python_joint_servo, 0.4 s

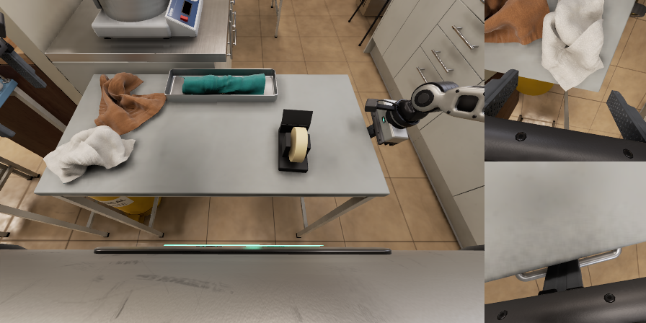R joints 74 62 -109 82 98 -42 -77, 461 -362 738, 17 21 -96, 98 1 17, 0. L joints 91 84 -85 109 92 -95 -65, 372 411 971, 0 0 -100, -100 0 0, 110. Torso joints 398. Base. Head 0 62. Camera 104 0 1252, 47 0 -88, 0 -100 0
right.servo_j([1.290, 1.083, -1.910, 1.425, 1.710, -0.741, -1.344])
right.gripper.move(0.000)
left.servo_j([1.582, 1.458, -1.489, 1.896, 1.605, -1.656, -1.134])
left.gripper.move(0.110)
torso.move(0.398)
base.move(0.000, 0.000, 0.000)
head.move(0.002, 1.083)

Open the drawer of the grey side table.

right.servo_j([1.282, 1.079, -1.908, 1.417, 1.712, -0.737, -1.349])
head.move(0.005, 1.081)
